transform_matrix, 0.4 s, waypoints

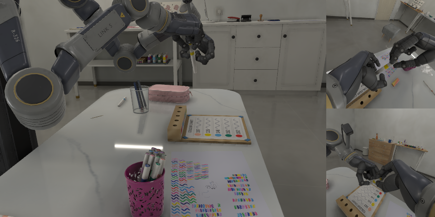R 500 60 312, 16 61 -77, 89 25 38, 3, tips 15 36 124, 24 54 125, 6 54 125, -10 43 56, -22 42 51. L 505 89 261, -38 -69 -62, -92 36 17, 14, tips 17 -27 106, 18 -67 107, 6 -44 74, -10 -40 67, -21 -39 60. Base. Camera 553 -769 404, -16 93 -33, 99 15 -3
right matrix: -0.428 0.890 0.160 0.500 0.748 0.249 0.615 0.060 0.507 0.382 -0.772 0.312; gripper: 0.003; thumb: 0.015 0.036 0.124; index: 0.024 0.054 0.125; middle: 0.006 0.054 0.125; ring: -0.010 0.043 0.056; little: -0.022 0.042 0.051
left matrix: -0.104 -0.918 -0.383 0.505 -0.630 0.359 -0.689 0.089 0.770 0.170 -0.615 0.261; gripper: 0.014; thumb: 0.017 -0.027 0.106; index: 0.018 -0.067 0.107; middle: 0.006 -0.044 0.074; ring: -0.010 -0.040 0.067; little: -0.021 -0.039 0.060
base: 0.000 0.000 0.000

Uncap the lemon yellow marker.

right matrix: -0.428 0.890 0.160 0.500 0.748 0.249 0.615 0.060 0.507 0.383 -0.772 0.312; gripper: 0.000; thumb: 0.016 0.042 0.122; index: 0.023 0.050 0.123; middle: 0.006 0.051 0.124; ring: -0.011 0.043 0.056; little: -0.021 0.041 0.052
left matrix: -0.104 -0.918 -0.383 0.505 -0.630 0.359 -0.689 0.089 0.770 0.169 -0.615 0.261; gripper: 0.005; thumb: 0.017 -0.032 0.106; index: 0.018 -0.059 0.108; middle: 0.006 -0.044 0.075
